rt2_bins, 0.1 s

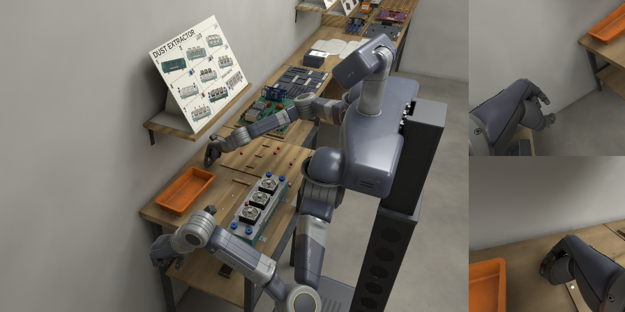R 660 -144 7, 30 37 -88, 77 -64 0, 0, tips 16 34 124, 17 55 126, 6 43 70, -10 40 62, -21 39 56. L 418 465 153, -1 0 -100, -100 1 1, 11, tips 15 -29 125, 15 -65 126, 7 -44 74, -10 -40 66, -21 -39 60. Base. Camera -69 1030 1064, 36 -72 -59, -90 -45 -1

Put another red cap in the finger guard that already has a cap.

0 128 128 128 128 128 128 255 128 128 128 128 128 128 128 128 127 128 128 126 128 128 128 128 128 128 128 128 128 228 128 128 128 128 128 128 128 128 128 128 128 128 128 128 128 128 128 128
